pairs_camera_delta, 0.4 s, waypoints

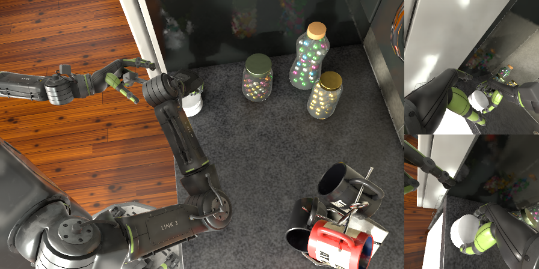R -47 -109 1061, 10 43 90, 41 -84 36, 51, tips 14 2 125, 15 91 125, 7 45 63, -10 43 56, -22 42 51. L -163 -144 1021, 93 36 2, -33 87 -38, 96, tips 15 11 123, 23 -103 125, 7 -104 125, -10 -40 66, -21 -39 59. Camera 942, -9 -44 -90

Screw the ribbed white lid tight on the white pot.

R: position x=+0 y=+0 z=+0 rotation rx=-0.4 ry=+0.1 rz=+0.2 grip=-2 thumb thumb_x=+0 thumb_y=-1 thumb_z=+0 index index_x=+2 index_y=+1 index_z=+0 middle middle_x=+0 middle_y=+0 middle_z=+0 ring ring_x=+0 ring_y=-1 ring_z=+0 little little_x=+1 little_y=+0 little_z=+0 | L: position x=+0 y=+0 z=+0 thumb thumb_x=+0 thumb_y=+1 thumb_z=+0 index index_x=+0 index_y=-1 index_z=+0 middle middle_x=+0 middle_y=+0 middle_z=+0 ring ring_x=+0 ring_y=+0 ring_z=+0 little little_x=+0 little_y=+0 little_z=-1
